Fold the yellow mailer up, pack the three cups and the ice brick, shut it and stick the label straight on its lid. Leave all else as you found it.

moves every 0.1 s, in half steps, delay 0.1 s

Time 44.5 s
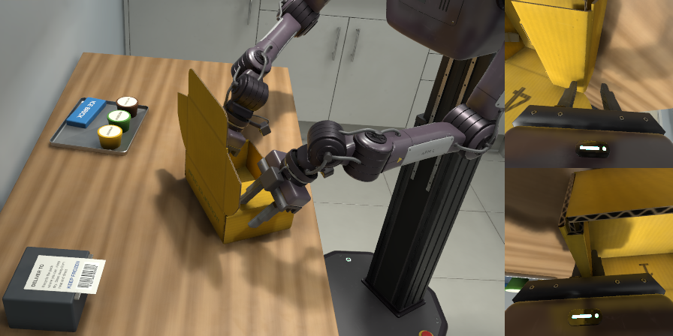C536 R489692512456588480541500409009e544627604 L514675457444583502540529413045e626638489

L493554522468500484464
L506550499473500487500
L514542483479500491500
L512530482489500495500
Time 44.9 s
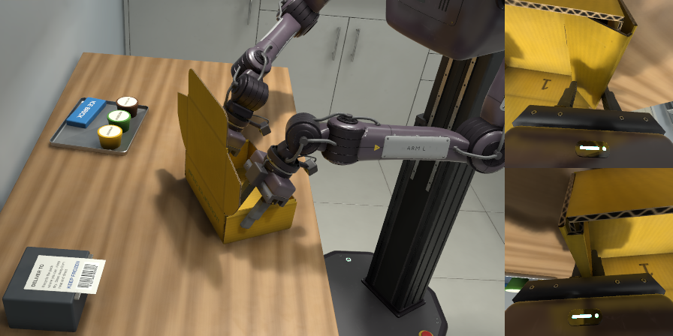C536 R489692512456588480541500409009e544627605 L512685462453587482542504409034e628636473

L508520491
L504514498
L503516499
hold
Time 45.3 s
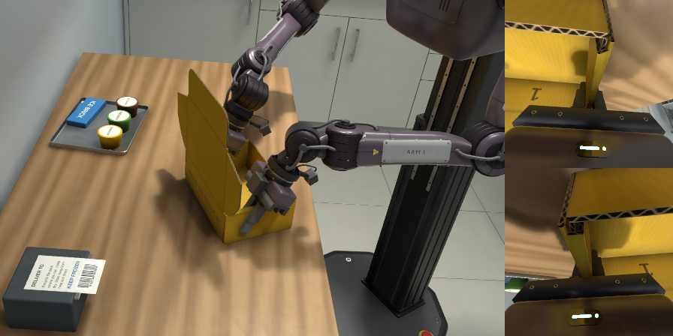C536 R489692512456588480541500409009e544627604 L513688460454586479542501409010e629636472

L503514502499500497500
hold
L503512502
hold
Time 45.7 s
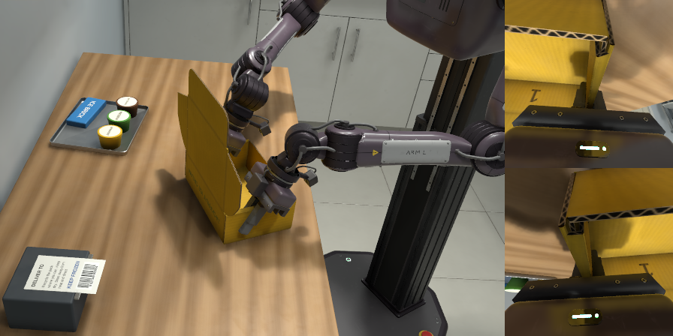C536 R489692512456588480541500409009e544627604 L513688459454586479542500409010e628636472

hold
hold
hold
hold
